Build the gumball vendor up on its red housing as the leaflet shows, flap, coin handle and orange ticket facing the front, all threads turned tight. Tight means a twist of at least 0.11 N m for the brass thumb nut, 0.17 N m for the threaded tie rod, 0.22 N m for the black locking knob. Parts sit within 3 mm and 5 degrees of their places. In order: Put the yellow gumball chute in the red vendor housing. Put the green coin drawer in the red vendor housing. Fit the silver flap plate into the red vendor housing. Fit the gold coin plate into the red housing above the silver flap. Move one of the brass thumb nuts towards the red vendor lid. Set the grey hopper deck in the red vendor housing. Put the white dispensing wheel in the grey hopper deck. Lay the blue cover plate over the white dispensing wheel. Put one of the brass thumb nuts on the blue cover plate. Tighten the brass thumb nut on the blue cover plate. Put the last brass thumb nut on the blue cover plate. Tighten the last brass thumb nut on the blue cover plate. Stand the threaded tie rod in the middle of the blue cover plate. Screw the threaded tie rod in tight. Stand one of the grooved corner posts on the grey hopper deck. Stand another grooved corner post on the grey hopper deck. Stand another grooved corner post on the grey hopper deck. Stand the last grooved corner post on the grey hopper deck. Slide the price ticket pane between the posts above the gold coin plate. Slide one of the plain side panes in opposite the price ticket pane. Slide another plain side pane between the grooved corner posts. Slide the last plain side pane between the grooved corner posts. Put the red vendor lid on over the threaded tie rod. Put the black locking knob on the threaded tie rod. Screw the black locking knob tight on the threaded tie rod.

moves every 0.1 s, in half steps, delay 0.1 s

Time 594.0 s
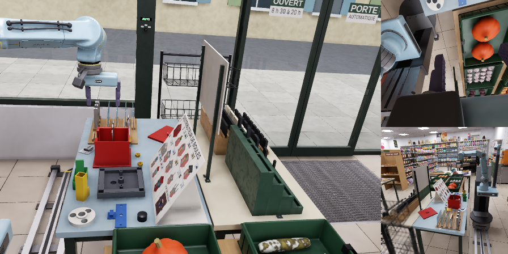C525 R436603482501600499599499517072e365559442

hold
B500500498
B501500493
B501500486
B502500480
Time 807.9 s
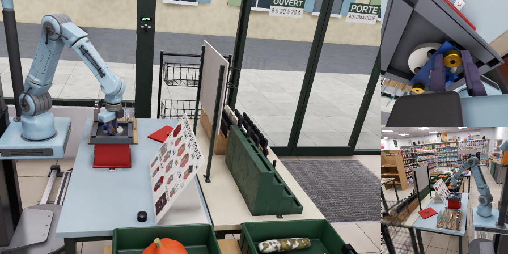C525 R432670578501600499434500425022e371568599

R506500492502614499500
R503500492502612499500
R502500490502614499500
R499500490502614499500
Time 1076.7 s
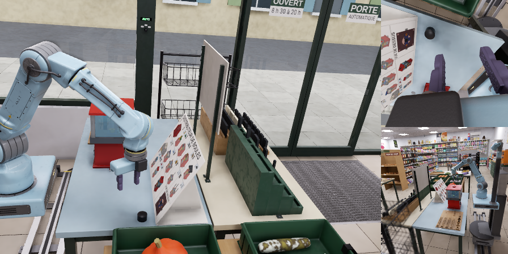C525 R473667475500600499424500436048e403575488

R528572563
R527574559e548532509
R523578554
R517578541
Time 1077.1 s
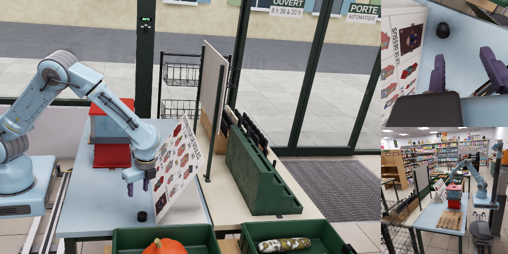C525 R478683487500600499424500436048e413583491

R512572529
R507572518
R504566510
R501552504
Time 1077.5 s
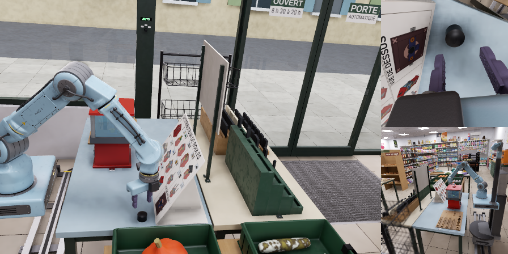C525 R480699492500600499424500435048e422590492

R500534500
R500516500
R500504500
hold
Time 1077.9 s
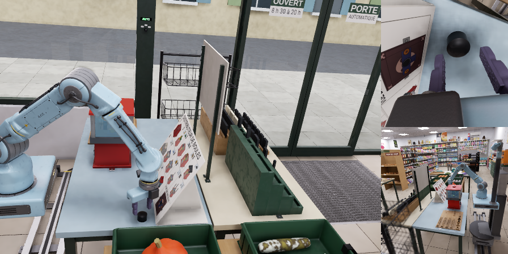C525 R480704492501600499424500435048e424593492

hold
R500512500
R497524500500502500500
R497534500
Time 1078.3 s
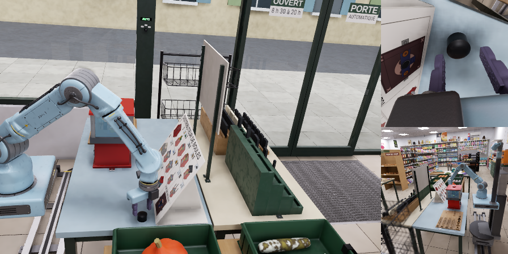C525 R480706492501600499423500436048e426594492

R500534500
R499526498
R497516497
hold
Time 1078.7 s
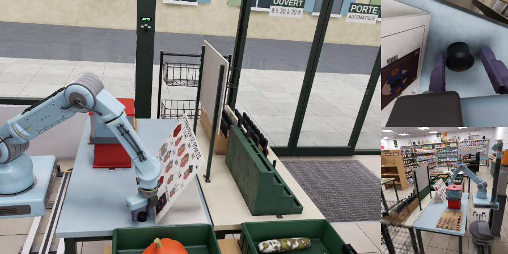C525 R480712492501600499423500436048e428597492

hold
R500500500500500500460
R500500500500500500460
R500500500500500500460
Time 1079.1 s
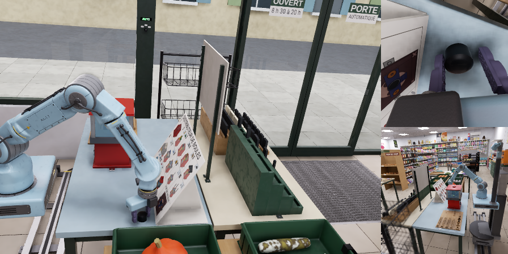C525 R480712492501600499423500436035e428597492

R500500500500500500464
hold
hold
R500482500
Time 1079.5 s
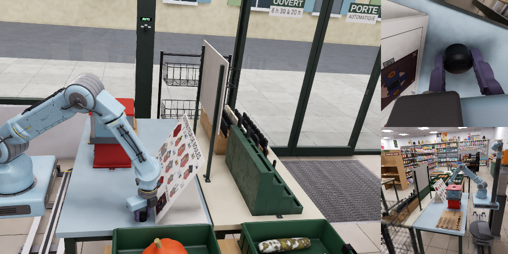C525 R480712492501600499423500436035e428597492

R498460501
R498434501e466464495
R500414503501498502500e456454496
R495402510501494502500
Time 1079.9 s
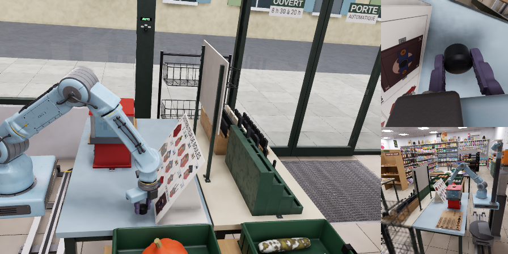C525 R480699492500600499423500436035e422590492

R490400522500490500500
R481404535500484500500
R473414548500478500500
R467426563500472500500
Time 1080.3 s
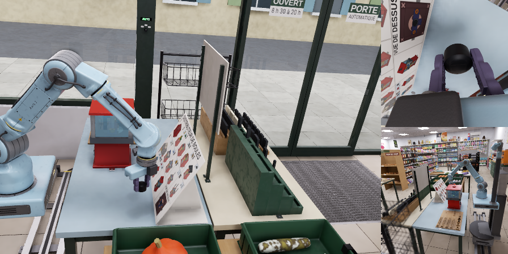C525 R476678499501600499431500427035e410578496

R461436574500468500500
R459448578501466502500
R456452583501464502500
R456456583500464500500
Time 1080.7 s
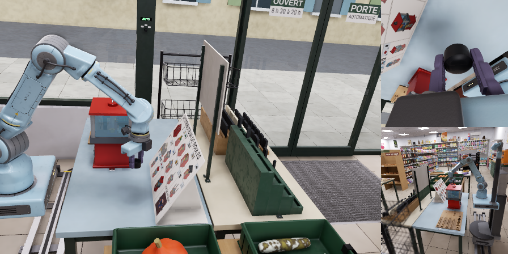C525 R468667514501600500449500414035e401572502

R456458581500464500500
R457456582500464500500e462480520
R456456583500462500500
R457456582500462500500
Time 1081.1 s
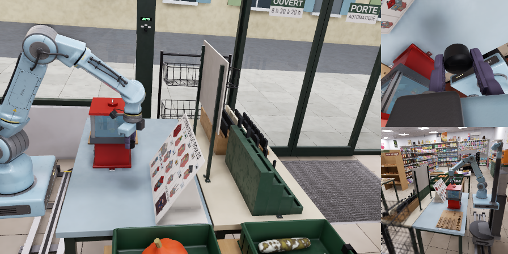C525 R459657532501600500474500403035e392567508

R456456583501464502500
R457456582501464502500
R456456583500464500500
R456456583500464500500
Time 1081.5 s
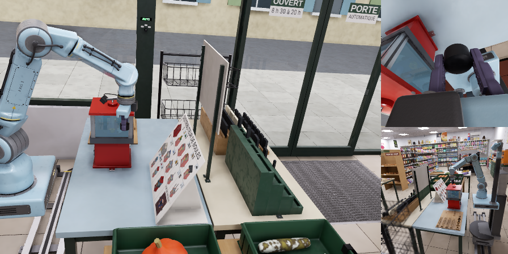C525 R448646552501600500506500400035e383563514

R456456581500464500500
R456456581500464500500
R457456582500462500500
R457458582501464502500
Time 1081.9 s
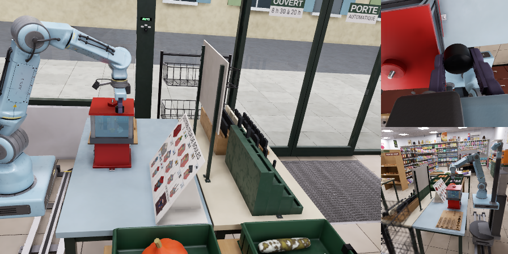C525 R438637570501600500533499405035e379562519

R456456583501464502500
R456458581500464500500
R459466578500464500500
R467502560500472500500
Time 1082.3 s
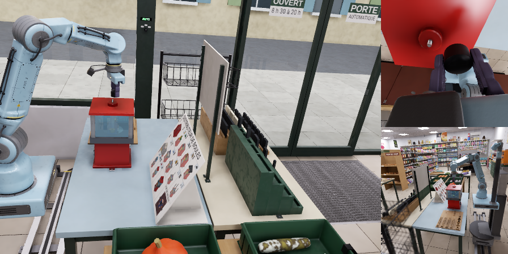C525 R429628588501600500557499418035e380563524

R479534542500482500500e527512513
R490542519501492502500
R498534504
R498518501
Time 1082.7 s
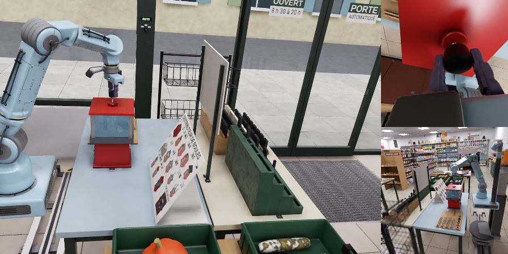C525 R426635594500600500564500423035e385565526

R500506500
hold
hold
hold
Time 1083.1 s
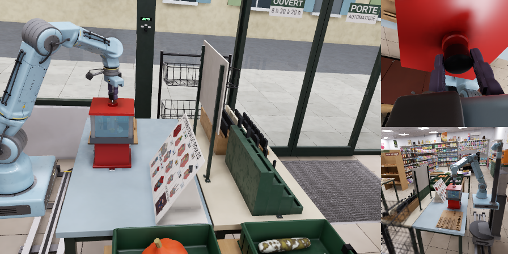C525 R426636594500600501564500423035e385565526

R499502498499498498500
R496506498
R497508500
R500508500
R500508500
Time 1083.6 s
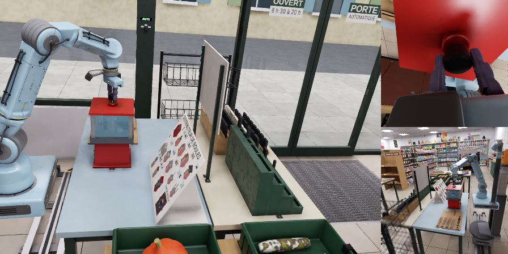C525 R426637594501600500564499423035e385565526

R500508500
R500506500
R502506499
R500504500
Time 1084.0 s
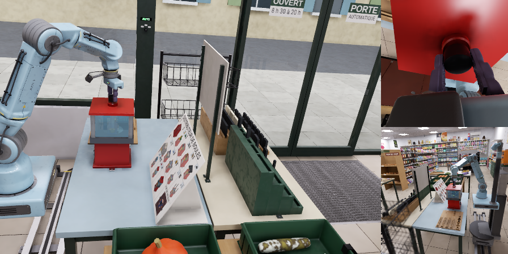C525 R426639594501600500564499424035e386565526

hold
hold
R503500503500522500500
R505498506500548500500
